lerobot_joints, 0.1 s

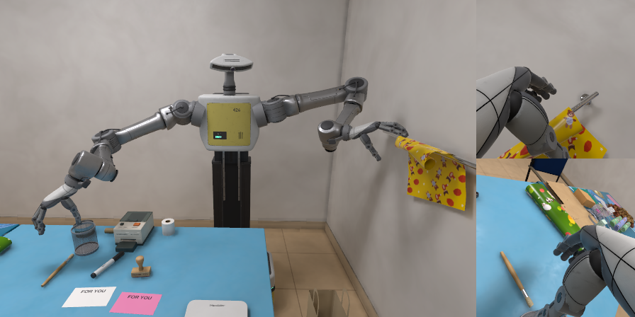R joints 36 65 -42 94 35 -87 94, 662 -550 146, 1 1 -100, 48 -88 0, 92, tips 10 -3 134, 25 105 135, 6 105 135, -11 105 131. L joints 84 106 -118 135 -5 -103 127, 500 610 395, 41 71 -58, -29 -50 -82, 104, tips 9 10 133, 25 -112 135, 7 -113 135, -11 -113 131. Torso joints 720. Camera 1478 88 635, -96 -3 -28, -3 100 0
{"right_j1.pos": 36.3, "right_j2.pos": 65.1, "right_j3.pos": -42.1, "right_j4.pos": 93.5, "right_j5.pos": 35.5, "right_j6.pos": -86.6, "right_j7.pos": 93.9, "right_grip.pos": 89, "right_thumb_x.pos": 9.8, "right_thumb_y.pos": -3.1, "right_thumb_z.pos": 133.8, "right_index_x.pos": 25.3, "right_index_y.pos": 104.8, "right_index_z.pos": 135.3, "right_middle_x.pos": 6.3, "right_middle_y.pos": 105.0, "right_middle_z.pos": 135.4, "right_ring_x.pos": -11.0, "right_ring_y.pos": 104.8, "right_ring_z.pos": 131.4, "left_j1.pos": 83.6, "left_j2.pos": 106.0, "left_j3.pos": -117.8, "left_j4.pos": 134.7, "left_j5.pos": -5.2, "left_j6.pos": -102.7, "left_j7.pos": 127.0, "left_grip.pos": 100, "left_thumb_x.pos": 8.7, "left_thumb_y.pos": 10.2, "left_thumb_z.pos": 132.9, "left_index_x.pos": 25.0, "left_index_y.pos": -112.3, "left_index_z.pos": 134.7, "left_middle_x.pos": 6.5, "left_middle_y.pos": -112.6, "left_middle_z.pos": 135.4, "left_ring_x.pos": -11.4, "left_ring_y.pos": -113.2, "left_ring_z.pos": 131.4, "t1.pos": 720.5}

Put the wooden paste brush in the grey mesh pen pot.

{"right_j1.pos": 46.3, "right_j2.pos": 55.6, "right_j3.pos": -46.3, "right_j4.pos": 78.6, "right_j5.pos": 34.3, "right_j6.pos": -94.8, "right_j7.pos": 101.5, "right_grip.pos": 89, "right_thumb_x.pos": 10.3, "right_thumb_y.pos": -3.1, "right_thumb_z.pos": 133.9, "right_index_x.pos": 25.3, "right_index_y.pos": 105.0, "right_index_z.pos": 135.3, "right_middle_x.pos": 6.3, "right_middle_y.pos": 104.9, "right_middle_z.pos": 135.4, "right_ring_x.pos": -11.0, "right_ring_y.pos": 105.0, "right_ring_z.pos": 131.4, "left_j1.pos": 83.6, "left_j2.pos": 106.0, "left_j3.pos": -117.9, "left_j4.pos": 134.7, "left_j5.pos": -5.3, "left_j6.pos": -102.7, "left_j7.pos": 127.1, "left_grip.pos": 100, "left_thumb_x.pos": 9.0, "left_thumb_y.pos": 9.7, "left_thumb_z.pos": 133.3, "left_index_x.pos": 24.9, "left_index_y.pos": -112.2, "left_index_z.pos": 135.2, "left_middle_x.pos": 6.5, "left_middle_y.pos": -112.2, "left_middle_z.pos": 135.4, "left_ring_x.pos": -11.3, "left_ring_y.pos": -112.7, "left_ring_z.pos": 131.4, "t1.pos": 720.7}
